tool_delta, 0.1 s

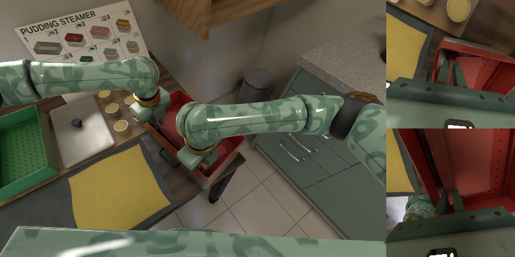R 20 480 195, 3 100 3, 71 -4 70, 13. L -118 480 334, 3 100 3, 70 -4 71, 13. Base. Head 2 57. Camera 1350, 0 84 55, 100 0 0

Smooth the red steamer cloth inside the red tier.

R500499492503500500500 L500499491503500500500 B500500500
